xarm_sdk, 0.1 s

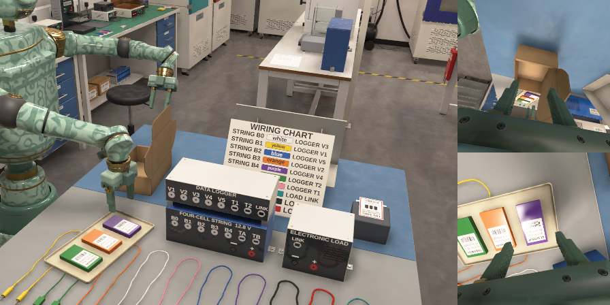R 594 -322 107, 0 0 -100, 28 96 0, 73. L 529 195 216, 1 -58 -81, 100 0 0, 50. Base. Camera 1114 -1379 893, -16 87 -46, 98 21 5
right.set_servo_cartesian([594.0, -322.2, 107.0, 179.9, 0.1, 163.7])
right.set_gripper_position(568)
left.set_servo_cartesian([529.3, 194.9, 216.4, 179.7, 35.5, 90.0])
left.set_gripper_position(387)
base.move(0.0, 0.0, 0.0)

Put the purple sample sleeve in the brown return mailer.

right.set_servo_cartesian([592.9, -321.0, 87.4, 179.9, 0.1, 163.7])
left.set_servo_cartesian([529.2, 195.0, 216.4, 179.7, 35.5, 90.0])
base.move(0.0, -0.2, 0.0)
